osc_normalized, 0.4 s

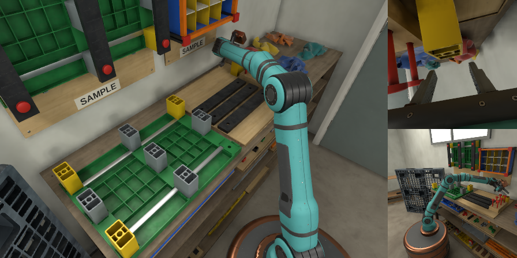R 868 -561 128, 10 -86 -50, 99 11 0, 60. Camera 88 510 788, 53 -48 -70, -67 -74 1

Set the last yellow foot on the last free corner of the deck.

[-0.001, 0.001, -0.061, 0.000, 0.000, 0.000, -0.08]
